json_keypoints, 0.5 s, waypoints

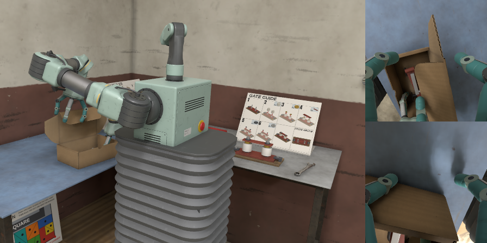R 420 -127 19, 5 -2 -100, -93 36 -5, 102, tips 0 -58 147, 50 29 147, -53 29 146. L 526 56 205, 18 21 -96, 97 15 21, 103, tips 0 58 146, 50 -27 147, -48 -41 146. Base. Camera -613 1065 590, 47 -85 -25, -87 -50 6
{"right": {"points": [414.0, -124.1, 139.1, 476.5, -149.0, 22.5, 363.1, -105.0, 15.9], "thumb": [0.0, -58.3, 146.7], "index": [50.0, 29.0, 146.7], "middle": [-53.2, 29.1, 146.5]}, "left": {"points": [504.4, 30.5, 320.6, 585.1, 65.5, 218.5, 466.6, 46.9, 192.3], "thumb": [0.0, 58.0, 146.3], "index": [50.0, -26.9, 146.6], "middle": [-48.0, -41.4, 145.5]}, "base": [0.0, 0.0, 0.000]}

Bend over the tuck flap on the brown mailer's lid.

{"right": {"points": [411.7, -121.0, 134.2, 473.2, -148.4, 17.9, 360.5, -105.7, 11.0], "thumb": [0.0, -57.7, 146.6], "index": [50.9, 29.0, 146.6], "middle": [-48.2, 34.1, 147.5]}, "left": {"points": [479.2, 28.0, 351.7, 553.6, 70.8, 249.2, 440.4, 47.3, 225.2], "thumb": [0.0, 58.1, 146.3], "index": [50.5, -28.3, 146.5], "middle": [-45.3, -30.5, 147.2]}, "base": [-0.1, 0.1, 0.000]}
